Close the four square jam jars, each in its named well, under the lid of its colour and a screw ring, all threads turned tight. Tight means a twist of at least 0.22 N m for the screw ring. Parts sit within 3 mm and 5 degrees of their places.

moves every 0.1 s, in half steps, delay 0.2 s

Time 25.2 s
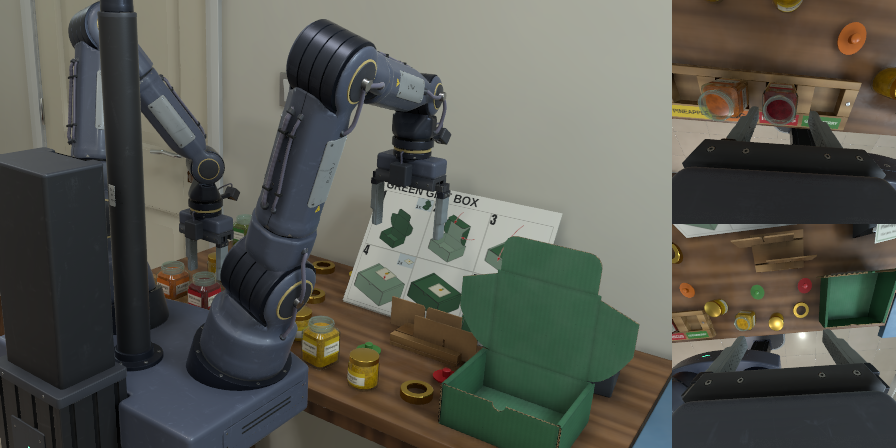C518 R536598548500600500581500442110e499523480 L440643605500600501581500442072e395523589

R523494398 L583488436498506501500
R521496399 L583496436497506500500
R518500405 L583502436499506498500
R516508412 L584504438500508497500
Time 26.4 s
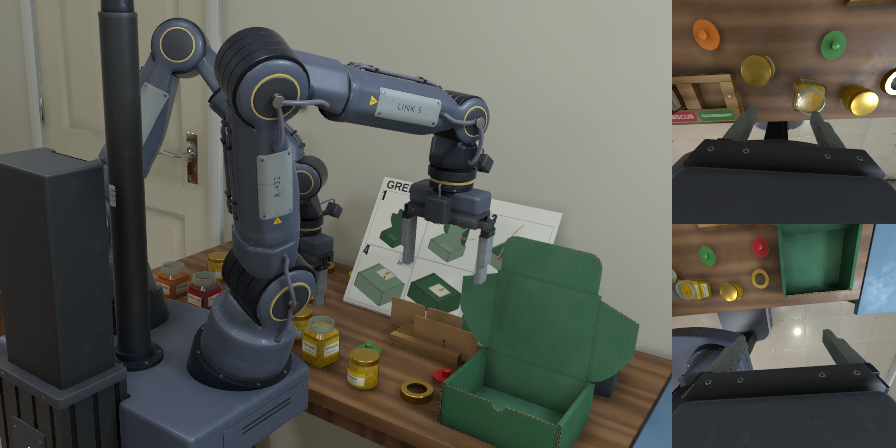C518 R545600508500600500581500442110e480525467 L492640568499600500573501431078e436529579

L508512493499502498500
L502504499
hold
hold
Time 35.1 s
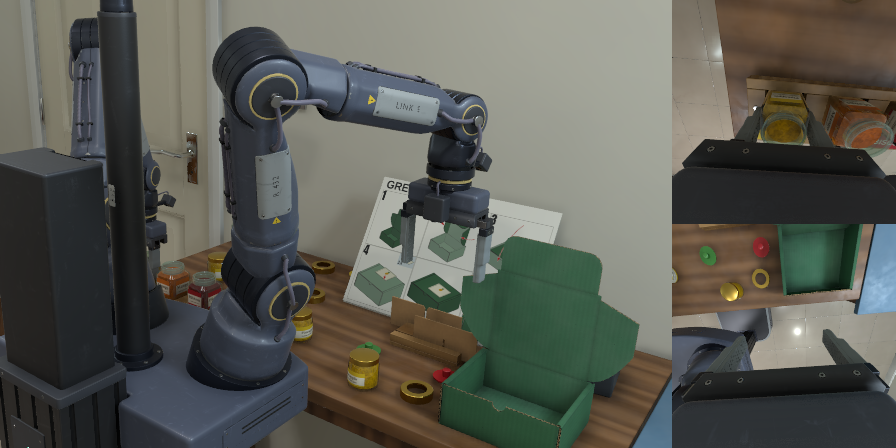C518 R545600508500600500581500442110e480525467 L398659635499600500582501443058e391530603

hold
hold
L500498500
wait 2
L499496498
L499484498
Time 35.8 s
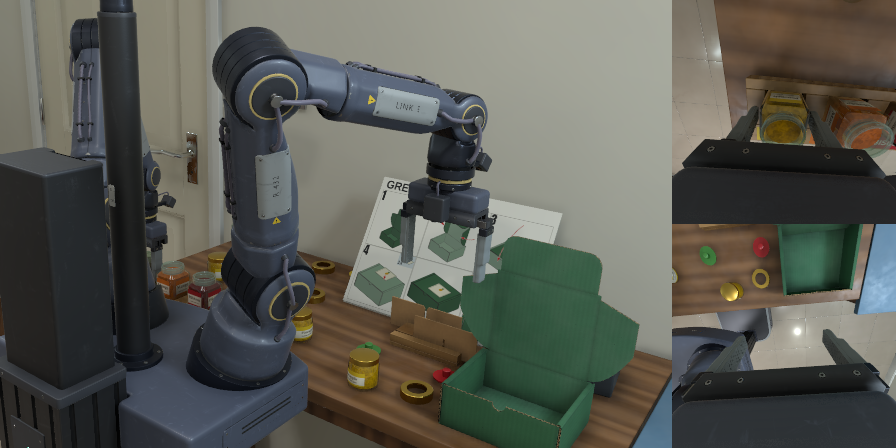C518 R545600508500600500581500442110e480525467 L398659635500600500582500443072e391530603

L500468500
L505444509
L511428522502500499506
L529440549503500497500
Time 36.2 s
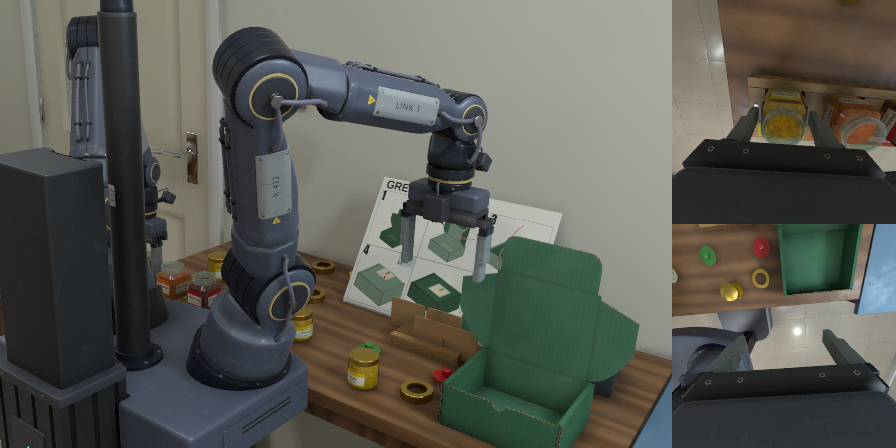C518 R545600508500600500581500442110e480525467 L398656635500600500582500443072e390528600

L544462575505498496500
L553480589506498495500
L553488592507500496500
L553492592509500495500
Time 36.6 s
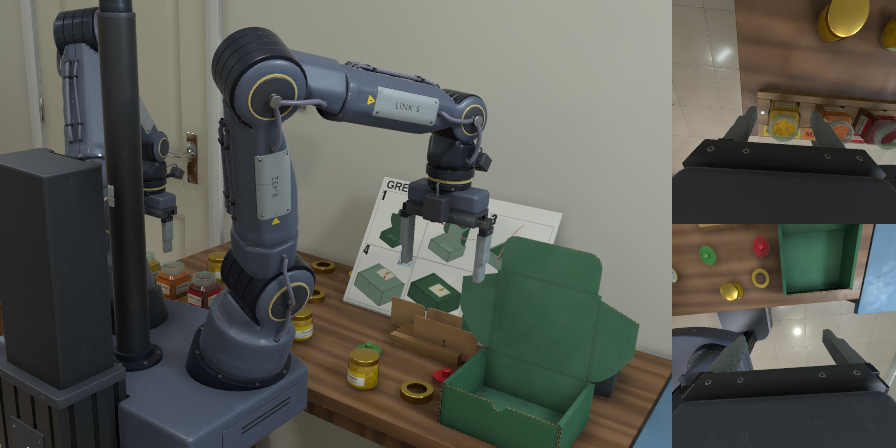C518 R545600508500600500581500442110e480525467 L404644645501600502582500443078e388526595

L552494590508498493500
L552494590508498493500
L554492593509498495500
L553492592509498495500
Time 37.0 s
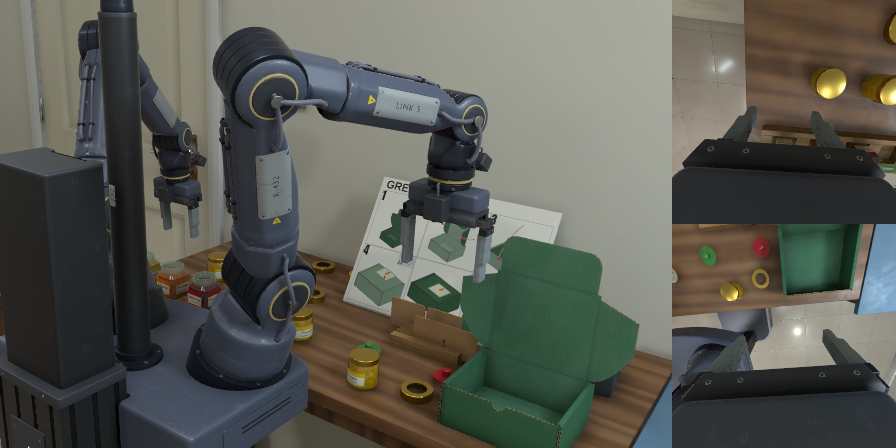C518 R545600508500600500581500442110e480525467 L415642665505600507583500444078e396531605

L552494590509500495500
L553494592509500495500
L553494592509498495500
L552496590508498493500
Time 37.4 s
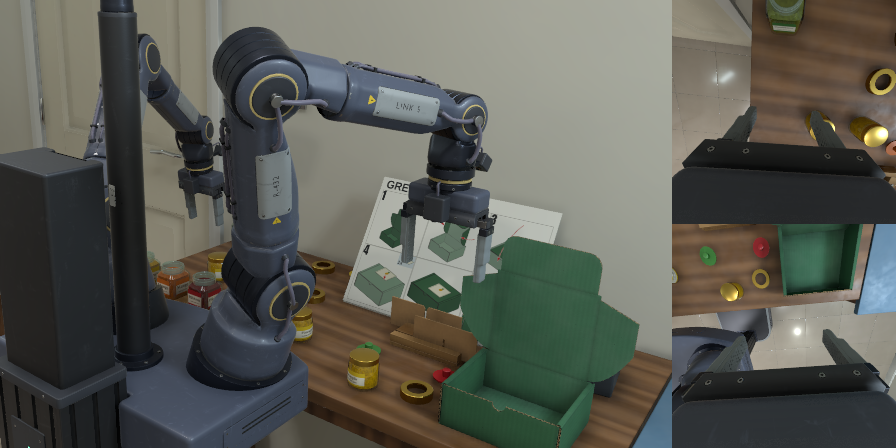C518 R545600508500600500581500442110e480525467 L427641685508599512583500445078e403539615

L552498590508498493500
L550506589509498495500
L548512580507500496500
L534516558506500498500
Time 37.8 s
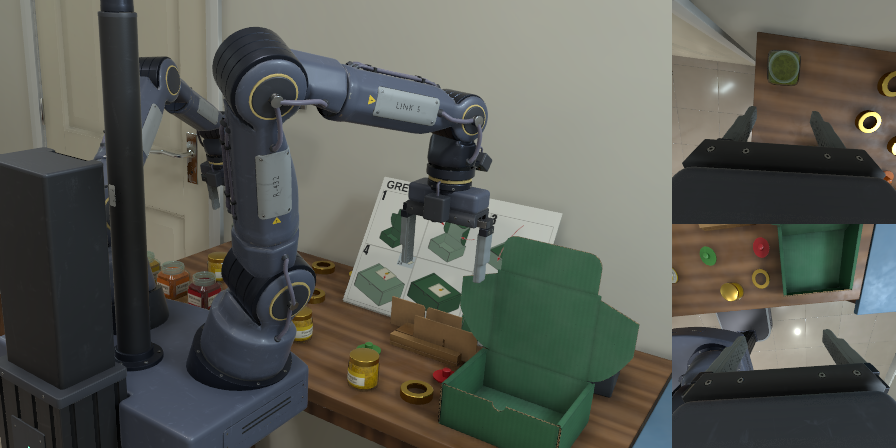C518 R545600508500600500581500442110e480525467 L438640704512598517584499446078e410551626

L519518534506500498500
L506510513
hold
hold
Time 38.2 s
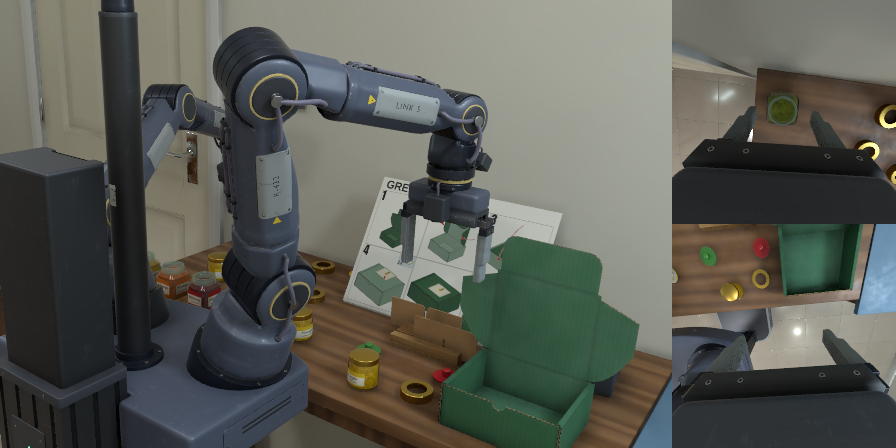C518 R545600508500600500581500442110e480525467 L446644717514597521584500446078e416563633

hold
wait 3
L497496497
hold
L499498498
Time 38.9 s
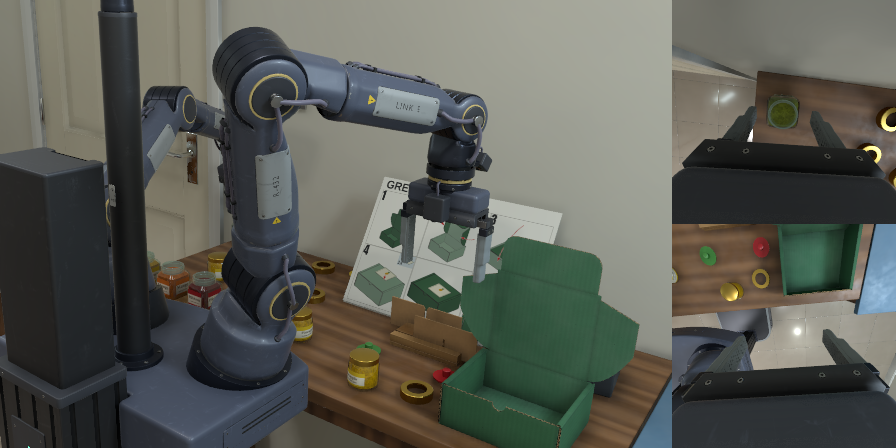C518 R545600508500600500581500442110e480525467 L446645718514597522584500446078e416564633

hold
L499502498
L499514498
L497532497500498500500
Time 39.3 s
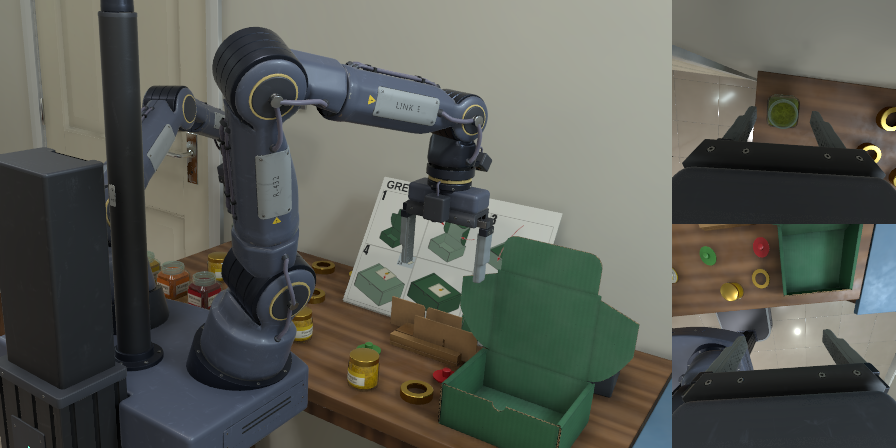C518 R545600508500600500581500442110e480525467 L446644718514597522584500446078e416564633

L499552498
L499564498
L499562498
L499542498
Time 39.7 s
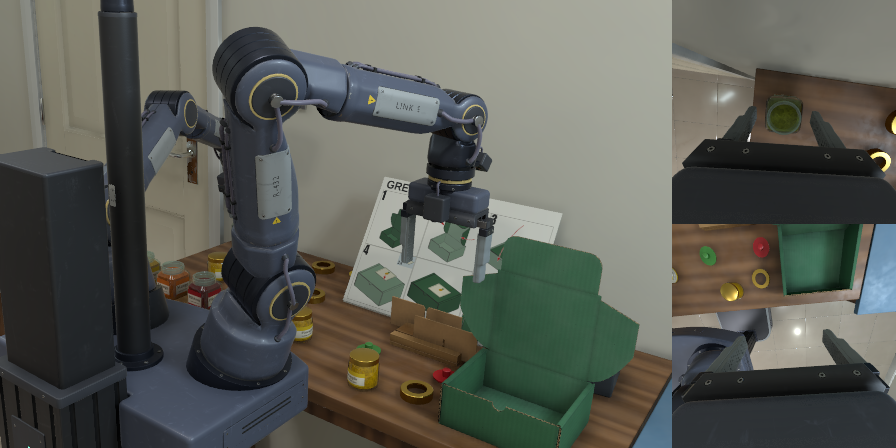C518 R545600508500600500581500442110e480525467 L446653718514597522585500447078e416566635

L499520498
hold
L499500498
L499498498500500500468
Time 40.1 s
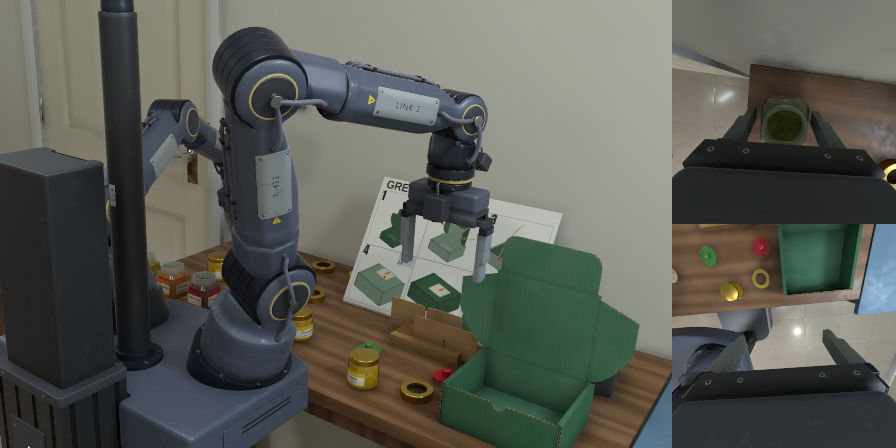C518 R545600508500600500581500442110e480525467 L446661718514597522585500447078e417571637

hold
hold
hold
hold
hold
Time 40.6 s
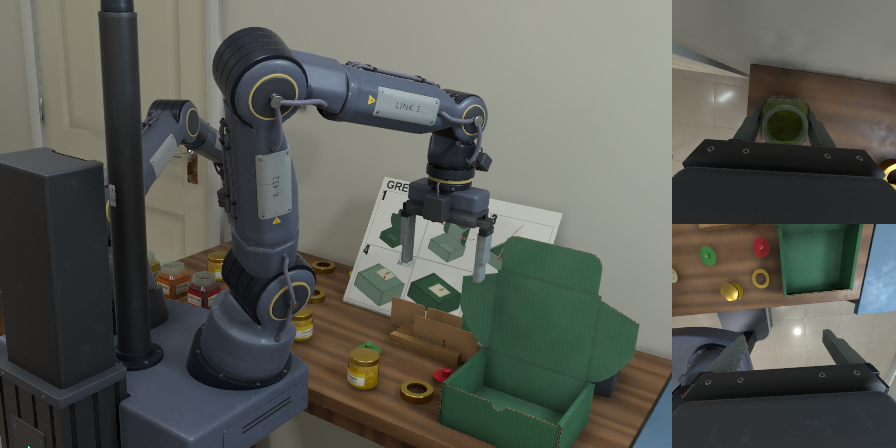C518 R545600508500600500581500442110e480525467 L446661718514597522585500447058e417571637

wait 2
L500482497
L501466492500502500500
L504448462502514499500
L505444427500528500500e484416461
L508446403500534500500
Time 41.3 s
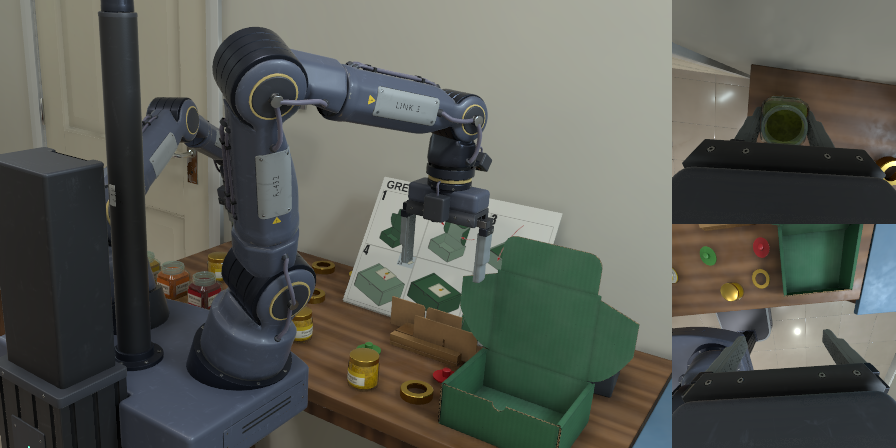C518 R545600508500600500581500442110e480525467 L446658717514597522584500446058e416569636

L510456396500536500500
L511464393500536500500
L511466390498536501500
L509468389497536500500
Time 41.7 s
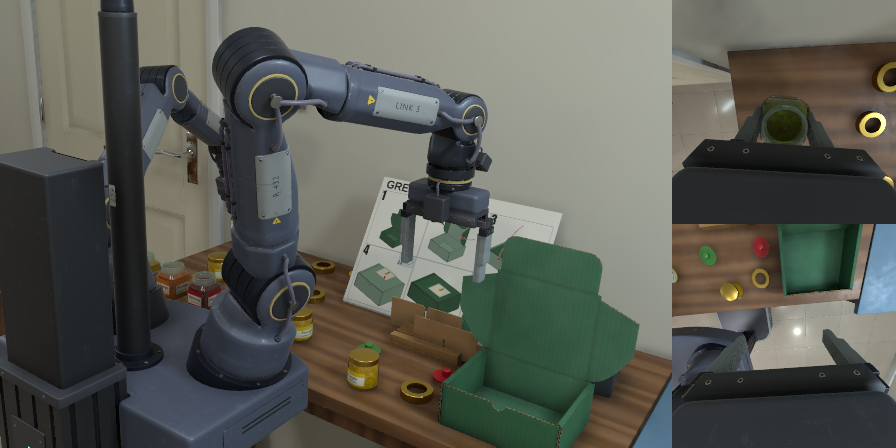C518 R545600508500600500581500442110e480525467 L448648700518596519570501429058e412551626

L509470391499536498500
L509470389500536500500
L511470390500536500500
L511470390498536501500
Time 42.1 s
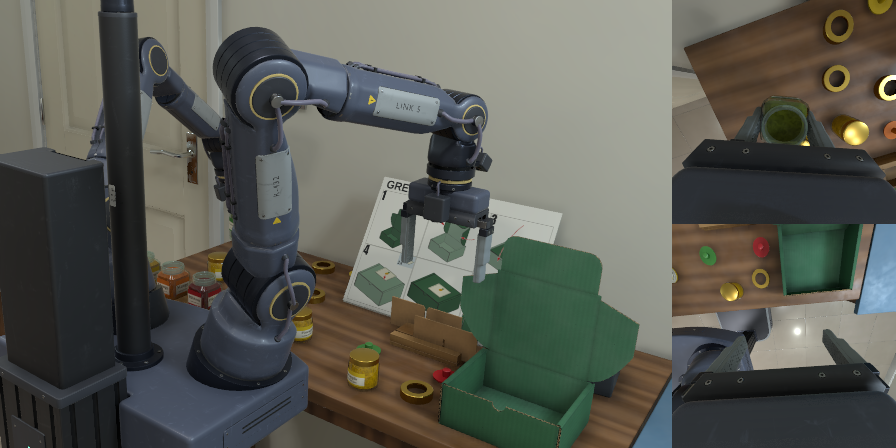C518 R545600508500600500581500442110e480525467 L450642677523596513549500413058e404538615

L508470393498536501500
L509470389500536500500
L508472393500536500500
L509470391497536500500
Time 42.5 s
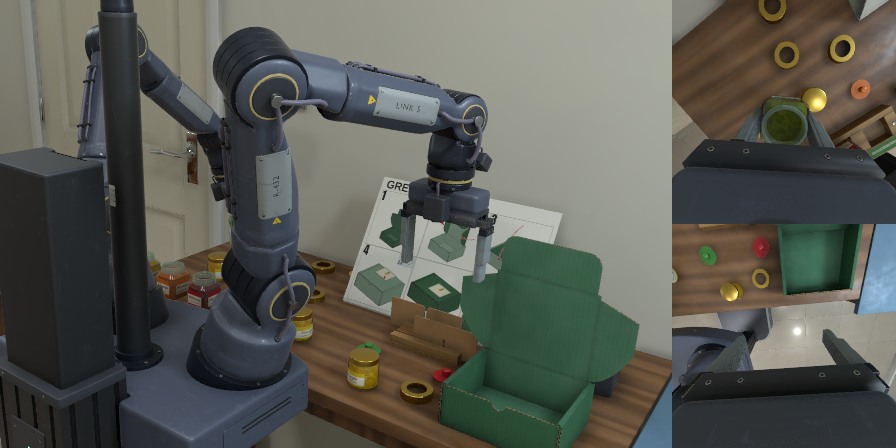C518 R545600508500600500581500442110e480525467 L452636653525597507524501403058e397530604

L509470391497536500500
L508474390500536500500
L508478387500536500500
L508490390500536500500
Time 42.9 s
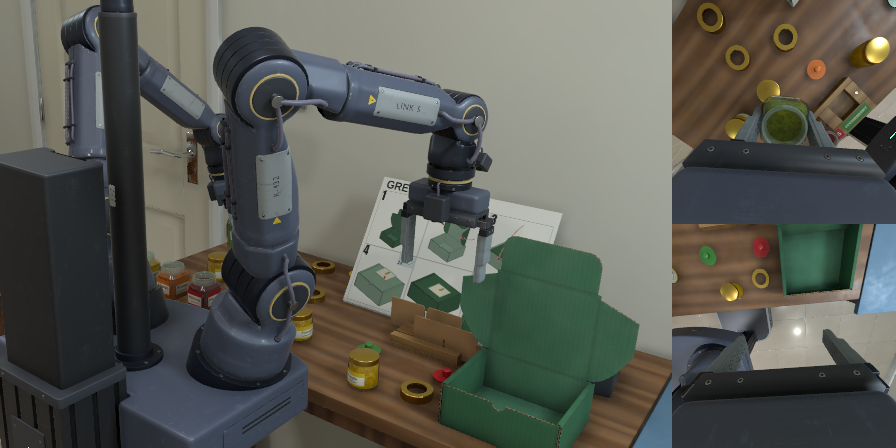C518 R545600508500600500581500442110e480525467 L454630631526597500498500400058e390525594

L508508390500536500500
L507536404497534500500
L506560421497534500500
L503580445499534498500
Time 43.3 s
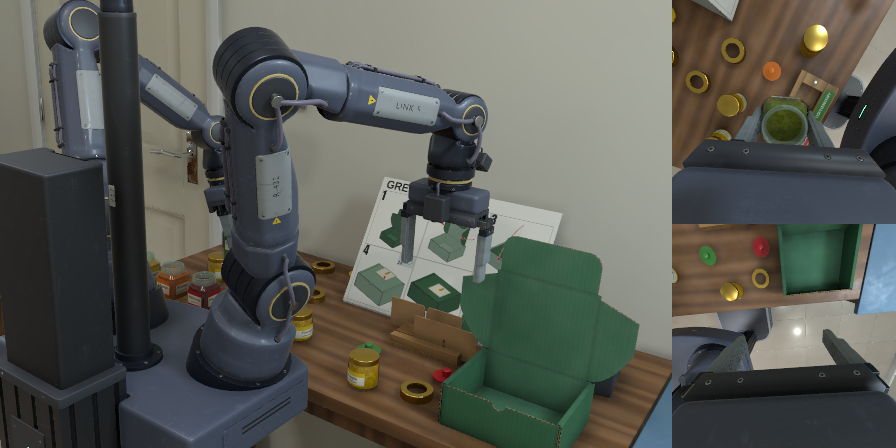C518 R545600508500600500581500442110e480525467 L456629607525597494472501404058e386523587

L501588465500532500500
L498570483500524500500
L498546491500518500500
L497520497
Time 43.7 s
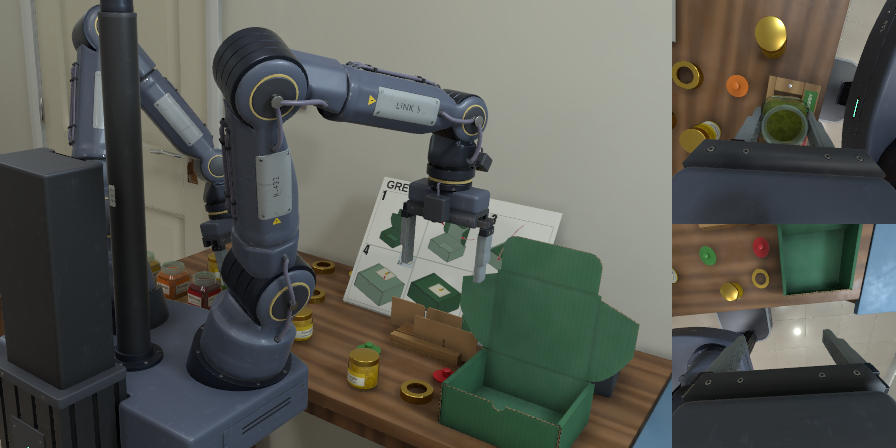C518 R545600508500600500581500442110e480525467 L457645594523597487449500414058e398526596

hold
L497498500
hold
hold
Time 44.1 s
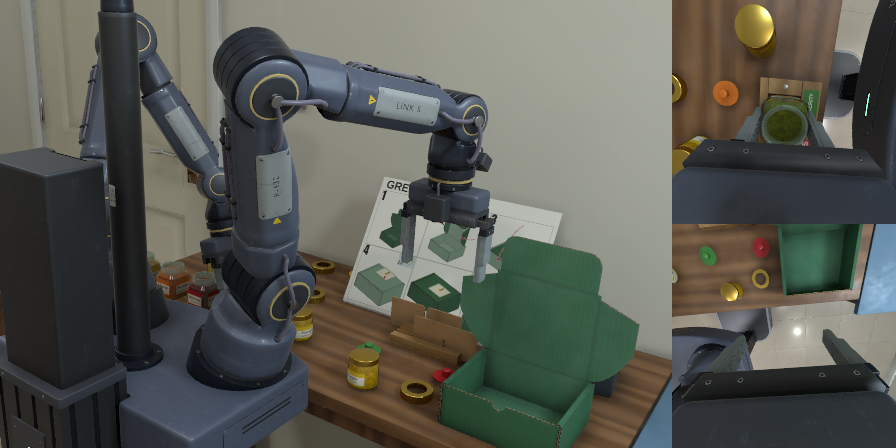C518 R545600508500600500581500442110e480525467 L457652593521597485442500418058e404528601

hold
L498498501
hold
hold
L499498498
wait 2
L499500498
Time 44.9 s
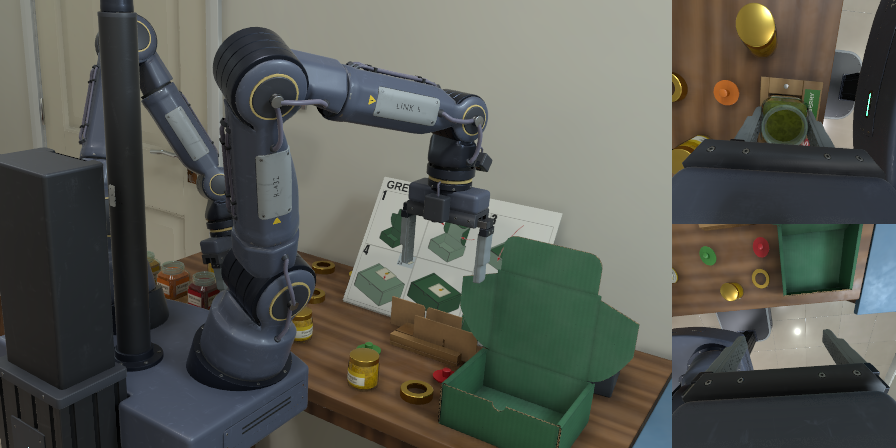C518 R545600508500600500581500442110e480525467 L457652594521597485443500418058e404529601

L499504498
L499508498
L500510500
L499508498
L499508498
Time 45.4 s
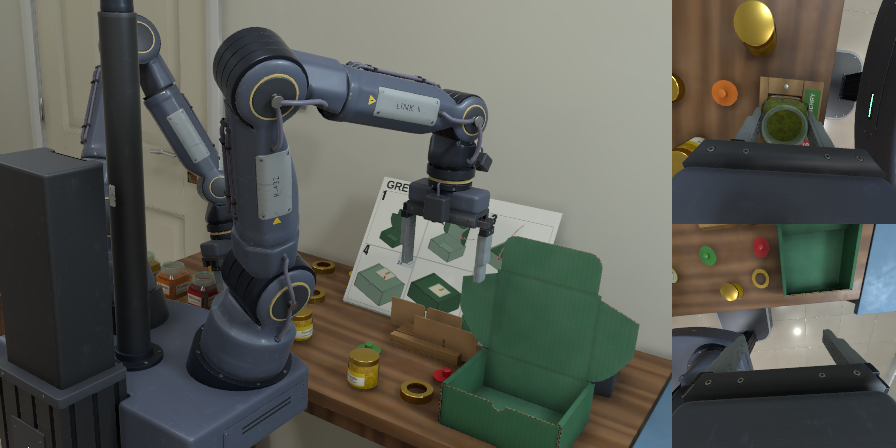C518 R545600508500600500581500442110e480525467 L457653593521597485443500418058e405529602

L499508498
L499510498
L499510498
L499510498
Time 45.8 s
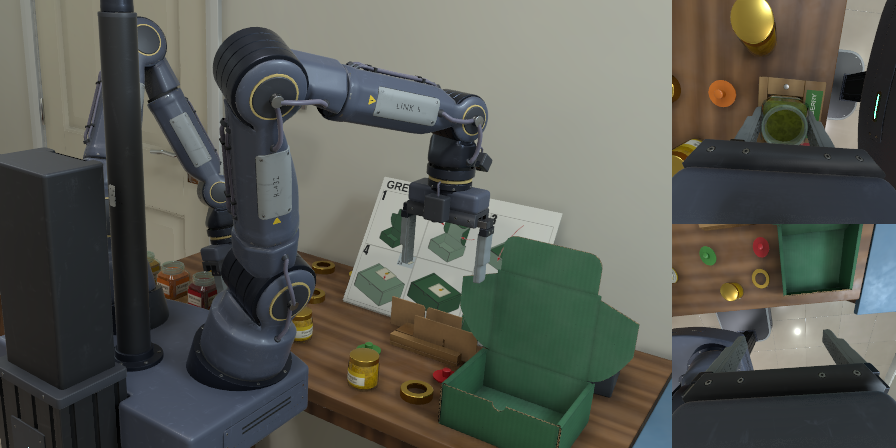C518 R545600508500600500581500442110e480525467 L458656593521597485443500418058e407530603

L499508498
L499508498
L497506500
hold
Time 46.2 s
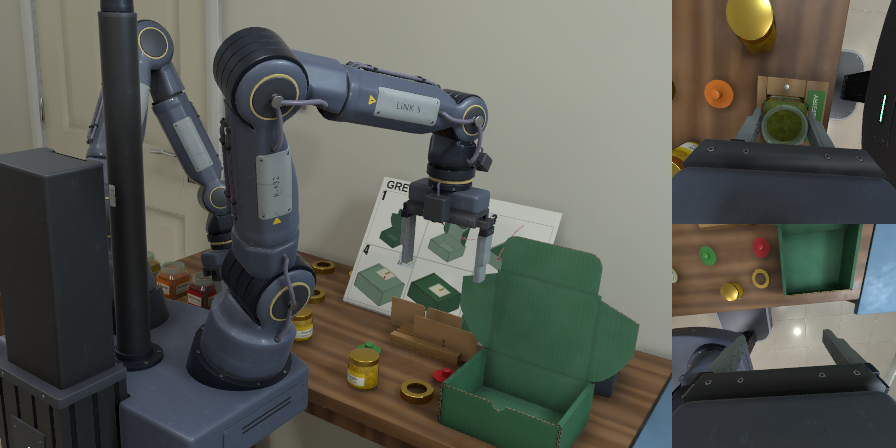C518 R545600508500600500581500442110e480525467 L458659593521597485443500418058e410532605

hold
L497498500
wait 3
L499500498500500500514
hold
L500500500
hold
hold
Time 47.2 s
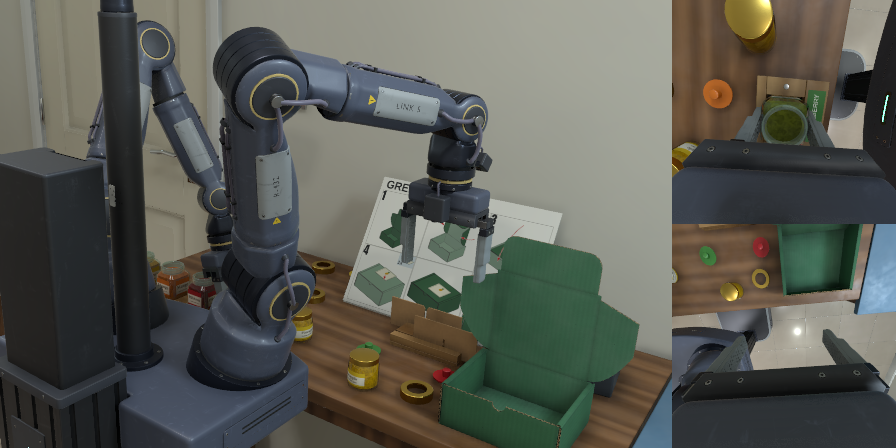C518 R545600508500600500581500442110e480525467 L457659593521597485443500418058e411532605

hold
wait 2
L497484500
L497466500
L500440500
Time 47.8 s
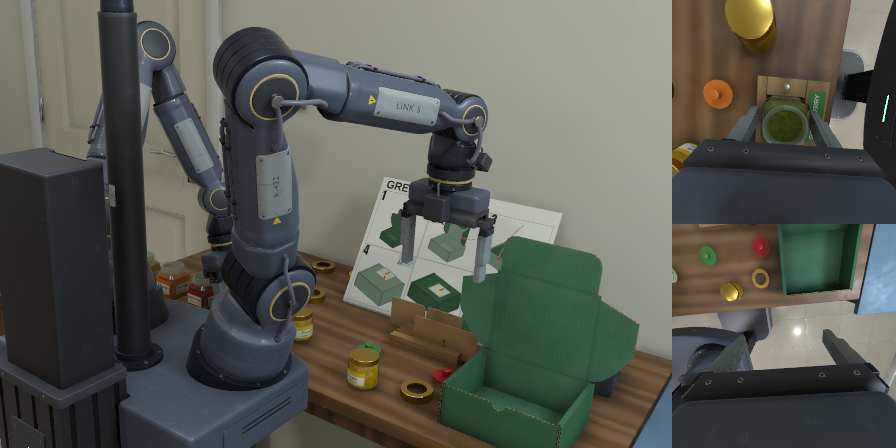C518 R545600508500600500581500442110e480525467 L458659593521597485443500418072e411532605

L504420505501496502464
L519422518504484507500
L534442534505474512500
R500500500 L550474549506470513500
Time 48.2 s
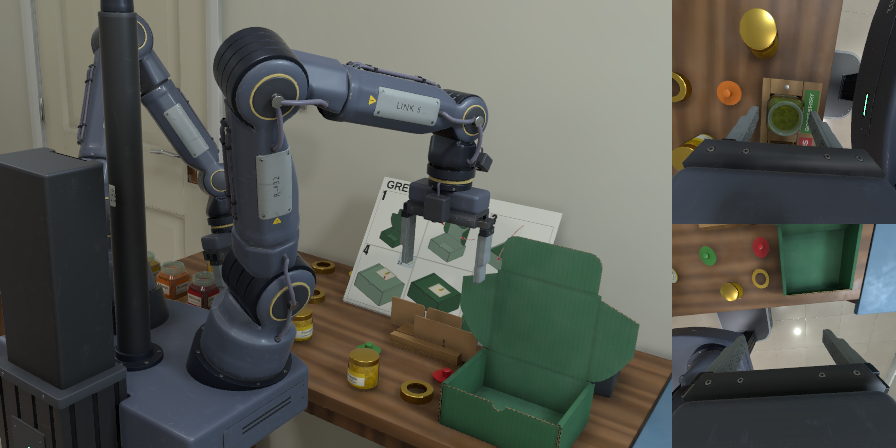C518 R545600508500600500581500442110e480525467 L458647594521597486444501417072e400527599

L557504557507468515500
L558528558507468515500
L553540555506468513500
L539556543505470515500
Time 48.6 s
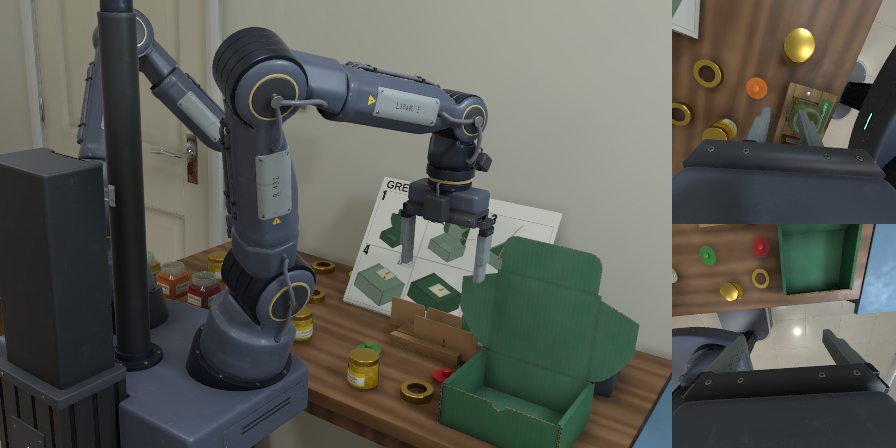C518 R545600508500600500581500442110e480525467 L468641603514599494462500408036e407526596

L529566530505470515500
L516560518504476510500
L504540507502484506500
L497520500
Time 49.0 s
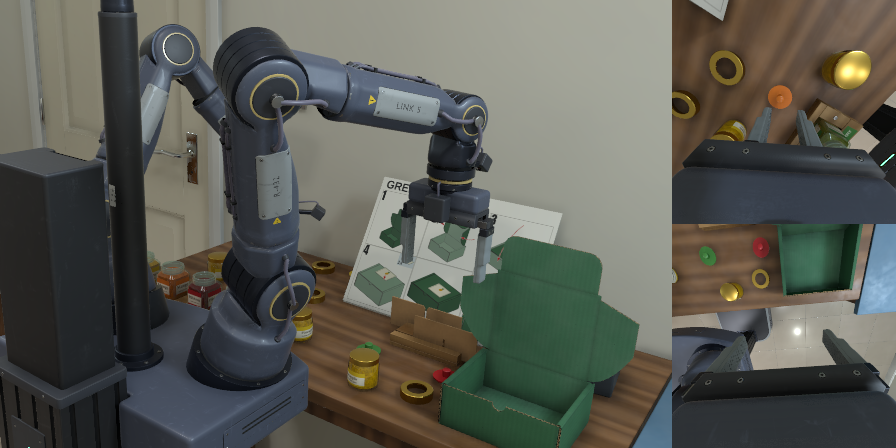C518 R545600508500600500581500442110e480525467 L477652613503600499484500401036e426534600

L499506498500498500500
L497500500500500500500
hold
hold
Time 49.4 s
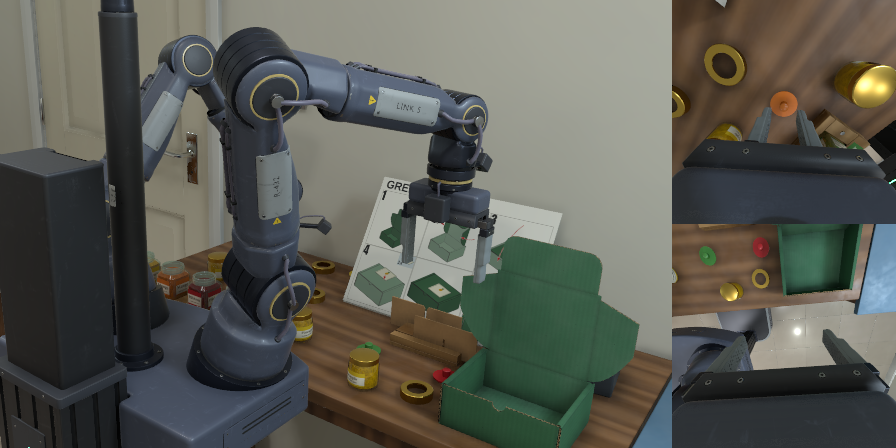C518 R545600508500600500581500442110e480525467 L478658614500600500491500400036e432537601

L499506498
L499516498
L497532500
L497540500
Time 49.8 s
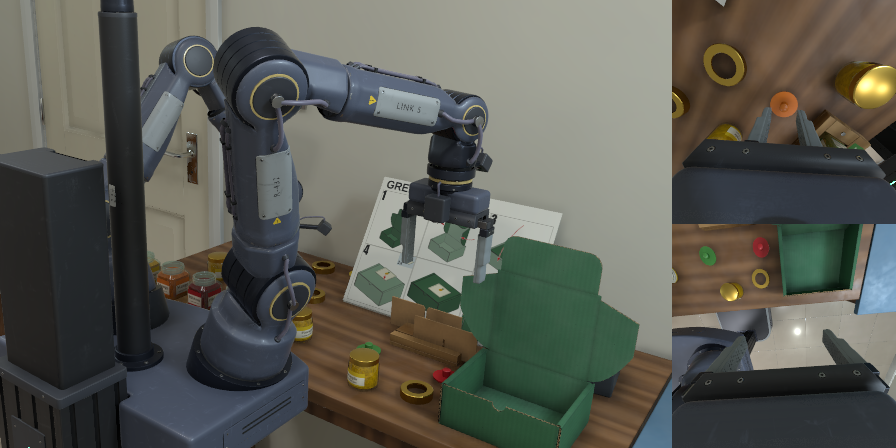C518 R545600508500600500581500442110e480525467 L478659614500600500491500400036e433537601

L497534500
L497522500
L497512500
hold
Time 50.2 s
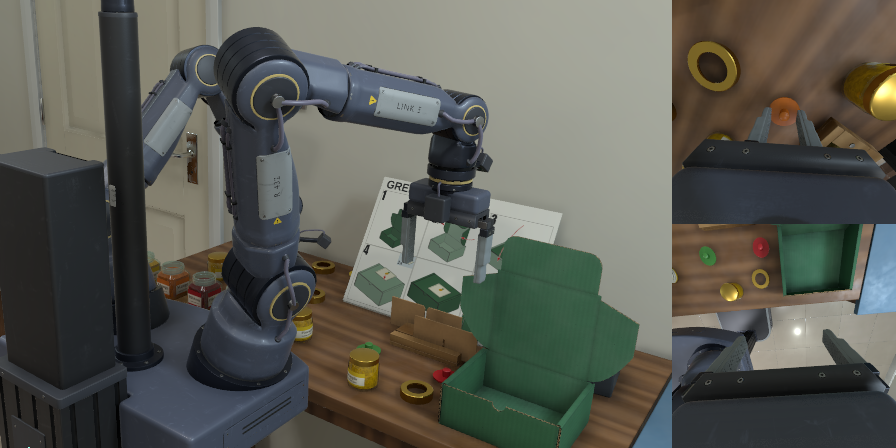C518 R545600508500600500581500442110e480525467 L478666614500600500491500400036e437541603

hold
L499498498500500500472
hold
hold
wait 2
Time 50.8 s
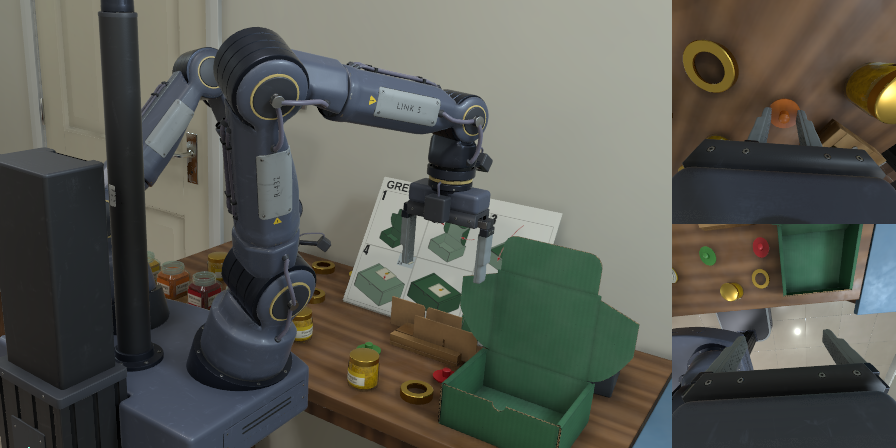C518 R545600508500600500581500442110e480525467 L478667614500600500491500400036e438542603

hold
hold
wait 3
L497482500
L493464504
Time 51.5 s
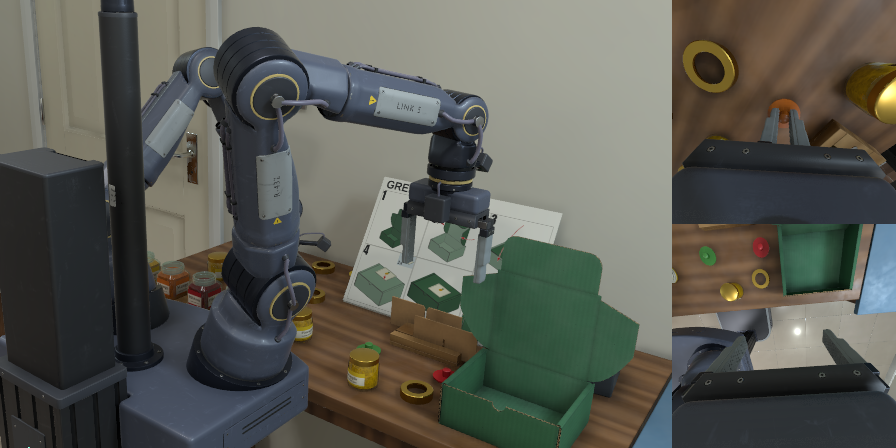C518 R545600508500600500581500442110e480525467 L478667614500600500491500400014e438542603

L472448516
L447438533
L426444546
L416454549
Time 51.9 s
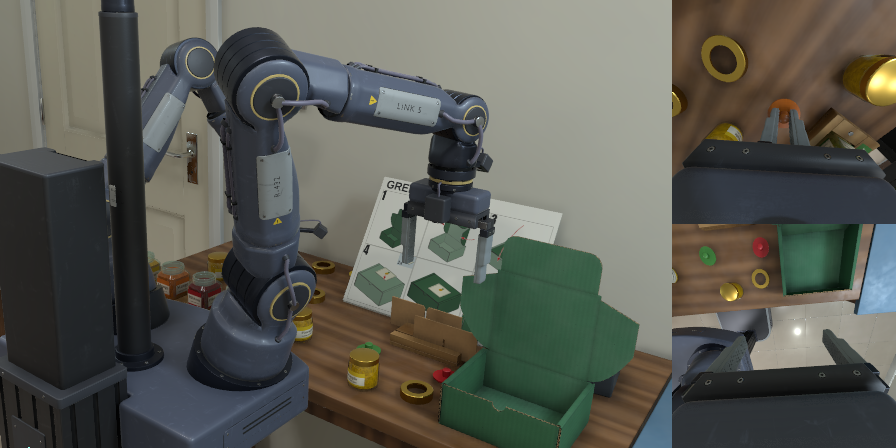C518 R545600508500600500581500442110e480525467 L474659616500600500491500400014e433538602

L410458543
L405458534
L399458521
L399458506
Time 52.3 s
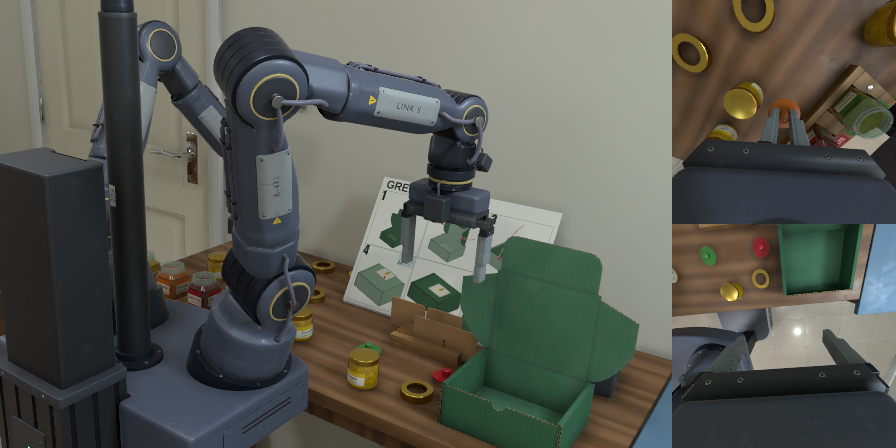C518 R545600508500600500581500442110e480525467 L456649626500600500491500400014e414531603

L400458491
L401460480
L403468473
L410478469
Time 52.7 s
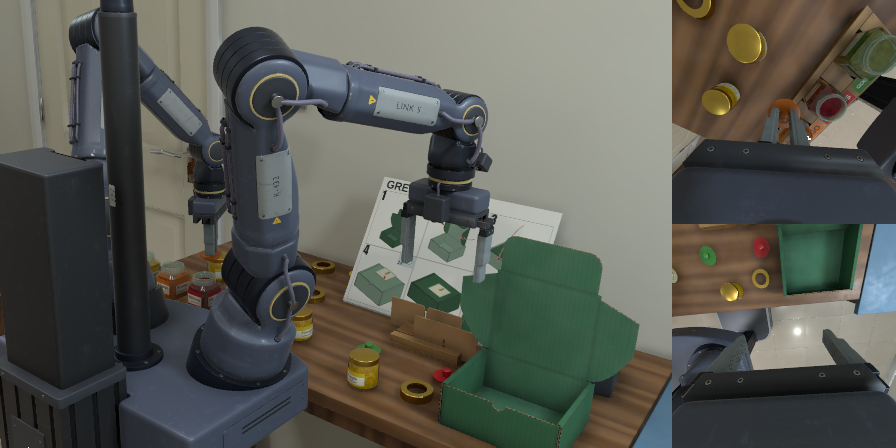C518 R545600508500600500581500442110e480525467 L435640627501600500491500400014e395525595

L434498475
L461514486
L486514496
hold
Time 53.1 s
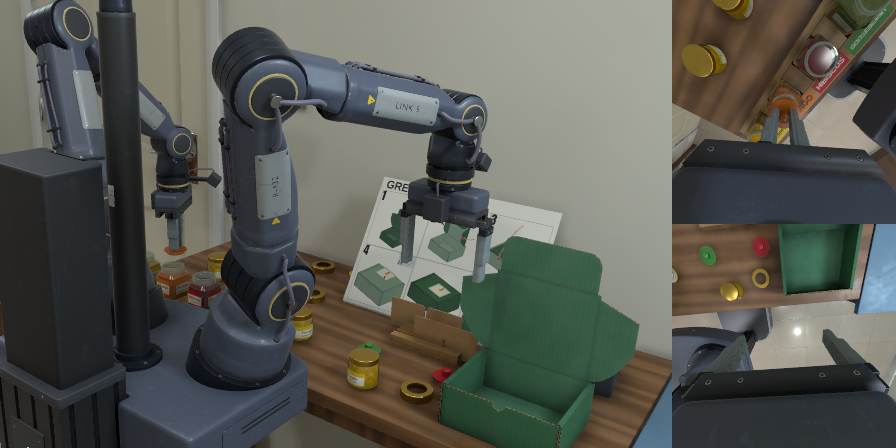C518 R545600508500600500581500442110e480525467 L419638621500600500491500400014e380523583

hold
hold
L499506498
L499514498
L499522498
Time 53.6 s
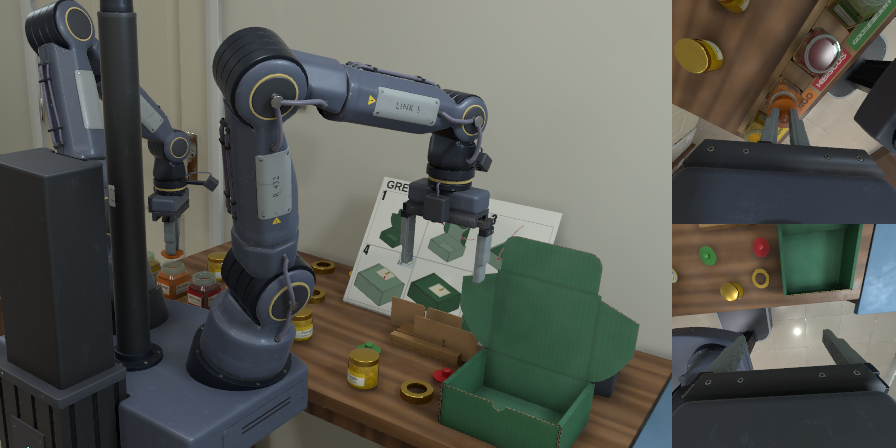C518 R545600508500600500581500442110e480525467 L418639621500600500491500400014e380523584

L500524500
L500522500
L499518498
L499510498
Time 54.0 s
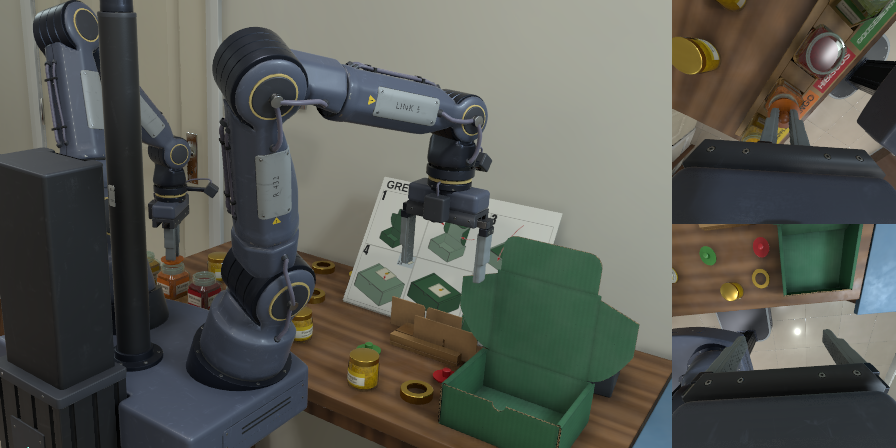C518 R545600508500600500581500442110e480525467 L418643621500600500491500400014e383524587

hold
hold
L500500500500500500516
L500498500
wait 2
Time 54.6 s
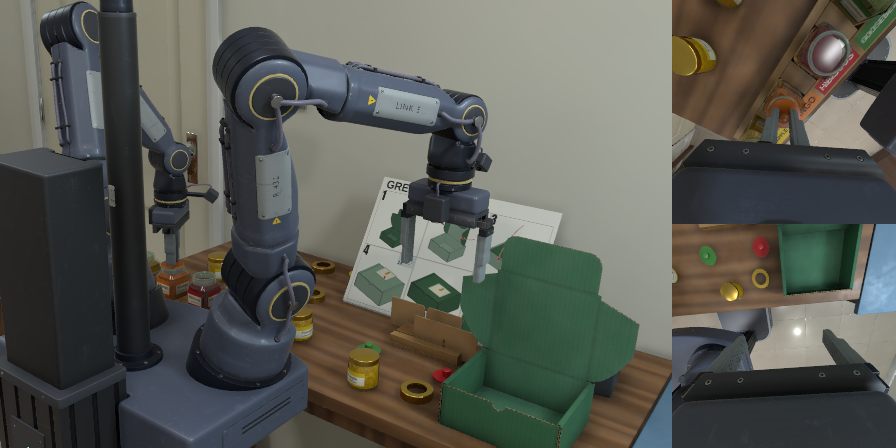C518 R545600508500600500581500442110e480525467 L418645621500600500491500400014e384524589

hold
hold
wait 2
L499484498
L505470503500494500506
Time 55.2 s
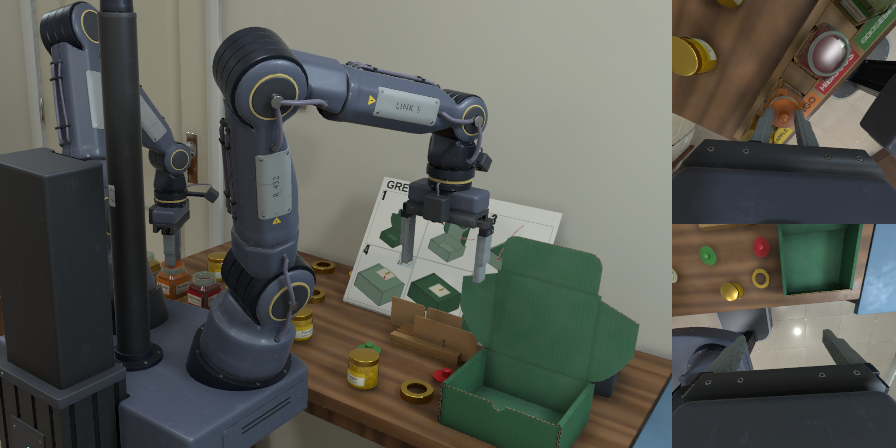C518 R545600508500600500581500442110e480525467 L418645621500600500491500400030e384524589

L533468517500466506500
L562476531499436511500
L582490540496418514500
L589502542495412512500e604516553
